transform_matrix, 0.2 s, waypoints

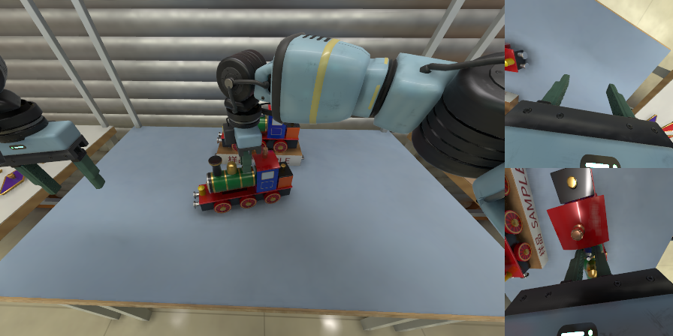R 561 34 139, 1 1 -100, -96 -27 -1, 21. L 443 359 181, -1 1 -100, -22 97 1, 70. Base. Camera 224 3 445, 73 3 -69, 4 -100 0
right matrix: 0.266 -0.964 0.007 0.561 -0.964 -0.266 0.005 0.034 -0.003 -0.008 -1.000 0.139; gripper: 0.021
left matrix: -0.975 -0.222 -0.007 0.443 -0.222 0.975 0.006 0.359 0.005 0.007 -1.000 0.181; gripper: 0.070
base: 0.000 0.000 0.000

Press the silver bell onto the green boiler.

right matrix: 0.266 -0.964 0.004 0.561 -0.964 -0.266 0.005 0.034 -0.004 -0.005 -1.000 0.131; gripper: 0.001
left matrix: -0.975 -0.222 -0.007 0.444 -0.222 0.975 0.006 0.359 0.006 0.007 -1.000 0.180
